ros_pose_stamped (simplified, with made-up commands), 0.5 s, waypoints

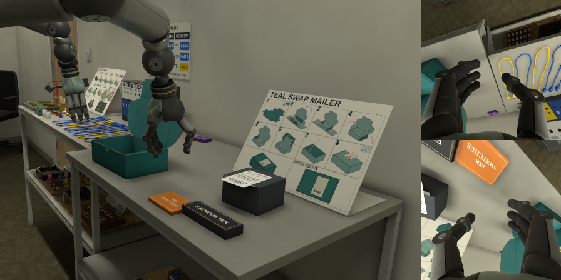R 586 -278 129, 25 11 -96, -63 77 -8, 60, tips 0 -39 145, 23 38 147, 0 39 147, -23 41 147. L 546 299 134, 19 0 -98, 34 94 7, 39, tips 0 29 145, 23 -28 147, 0 -27 146, -23 -27 147. Base. Camera 82 -1060 367, 61 76 -22, 78 -62 4
right_pose: {position: {x: 0.5857, y: -0.2780, z: 0.1293}, orientation: {x: -0.336, y: 0.931, z: 0.009, w: 0.139}}
right_gripper: {position: 0.0599}
right_thumb: {thumb_x: 0.0000, thumb_y: -0.0391, thumb_z: 0.1451}
right_index: {index_x: 0.0230, index_y: 0.0385, index_z: 0.1470}
right_middle: {middle_x: 0.0000, middle_y: 0.0385, middle_z: 0.1470}
right_ring: {ring_x: -0.0230, ring_y: 0.0412, ring_z: 0.1469}
left_pose: {position: {x: 0.5461, y: 0.2992, z: 0.1340}, orientation: {x: 0.176, y: 0.980, z: 0.018, w: 0.092}}
left_gripper: {position: 0.0387}
left_thumb: {thumb_x: 0.0000, thumb_y: 0.0292, thumb_z: 0.1451}
left_index: {index_x: 0.0230, index_y: -0.0276, index_z: 0.1467}
left_middle: {middle_x: 0.0000, middle_y: -0.0272, middle_z: 0.1464}
left_ring: {ring_x: -0.0230, ring_y: -0.0274, ring_z: 0.1466}
base: {forward: 0.0000, left: 0.0000, turn_left: 0.000}

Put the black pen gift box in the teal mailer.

right_pose: {position: {x: 0.5739, y: -0.4217, z: 0.1193}, orientation: {x: -0.622, y: 0.782, z: 0.005, w: 0.036}}
right_gripper: {position: 0.0673}
right_thumb: {thumb_x: 0.0000, thumb_y: -0.0439, thumb_z: 0.1448}
right_index: {index_x: 0.0230, index_y: 0.0419, index_z: 0.1470}
right_middle: {middle_x: 0.0000, middle_y: 0.0419, middle_z: 0.1470}
right_ring: {ring_x: -0.0230, ring_y: 0.0423, ring_z: 0.1468}
left_pose: {position: {x: 0.5462, y: 0.3005, z: 0.1334}, orientation: {x: 0.176, y: 0.980, z: 0.017, w: 0.092}}
left_gripper: {position: 0.0395}
left_thumb: {thumb_x: 0.0000, thumb_y: 0.0297, thumb_z: 0.1452}
left_index: {index_x: 0.0230, index_y: -0.0266, index_z: 0.1461}
left_middle: {middle_x: 0.0000, middle_y: -0.0269, middle_z: 0.1464}
left_ring: {ring_x: -0.0230, ring_y: -0.0266, ring_z: 0.1466}
base: {forward: 0.0002, left: 0.0004, turn_left: 0.001}
